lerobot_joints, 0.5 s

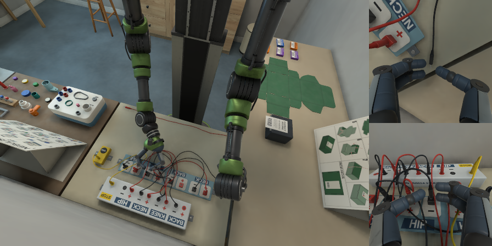R joints -23 -11 66 132 -30 -43, 495 -50 63, 96 7 -27, 8 -100 4, 17, tips 0 -18 130, 12 17 130, -12 16 131. L joints 5 10 69 -28 -108 -45, 460 302 44, 1 0 -100, -78 62 0, 17, tips 0 18 129, 12 -16 131, -12 -16 131. Torso joints 788. Base. Camera 664 124 810, -52 -10 -85, -28 96 6
{"right_j1.pos": -22.7, "right_j2.pos": -11.2, "right_j3.pos": 65.7, "right_j4.pos": 132.1, "right_j5.pos": -30.1, "right_j6.pos": -43.2, "right_grip.pos": 14, "right_thumb_x.pos": 0.0, "right_thumb_y.pos": -17.7, "right_thumb_z.pos": 129.7, "right_index_x.pos": 11.5, "right_index_y.pos": 16.8, "right_index_z.pos": 130.4, "right_middle_x.pos": -11.5, "right_middle_y.pos": 16.3, "right_middle_z.pos": 130.9, "left_j1.pos": 4.7, "left_j2.pos": 10.2, "left_j3.pos": 69.3, "left_j4.pos": -27.8, "left_j5.pos": -108.4, "left_j6.pos": -45.0, "left_grip.pos": 13, "left_thumb_x.pos": 0.0, "left_thumb_y.pos": 17.7, "left_thumb_z.pos": 129.5, "left_index_x.pos": 11.5, "left_index_y.pos": -15.9, "left_index_z.pos": 131.0, "left_middle_x.pos": -11.5, "left_middle_y.pos": -16.1, "left_middle_z.pos": 130.9, "t1.pos": 788.2, "forward.pos": 0.0, "left.pos": 0.0, "turn_left.pos": 0.0}

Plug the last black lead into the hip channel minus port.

{"right_j1.pos": -22.4, "right_j2.pos": -8.8, "right_j3.pos": 63.0, "right_j4.pos": 132.0, "right_j5.pos": -30.6, "right_j6.pos": -43.4, "right_grip.pos": 9, "right_thumb_x.pos": 0.0, "right_thumb_y.pos": -12.7, "right_thumb_z.pos": 129.7, "right_index_x.pos": 11.5, "right_index_y.pos": 12.8, "right_index_z.pos": 130.4, "right_middle_x.pos": -11.5, "right_middle_y.pos": 11.3, "right_middle_z.pos": 130.9, "left_j1.pos": 4.7, "left_j2.pos": 10.3, "left_j3.pos": 69.3, "left_j4.pos": -27.8, "left_j5.pos": -108.4, "left_j6.pos": -45.0, "left_grip.pos": 13, "left_thumb_x.pos": 0.0, "left_thumb_y.pos": 18.4, "left_thumb_z.pos": 129.8, "left_index_x.pos": 11.5, "left_index_y.pos": -16.6, "left_index_z.pos": 131.3, "left_middle_x.pos": -11.5, "left_middle_y.pos": -16.8, "left_middle_z.pos": 131.2, "t1.pos": 788.2, "forward.pos": -0.1, "left.pos": 0.1, "turn_left.pos": 0.0}
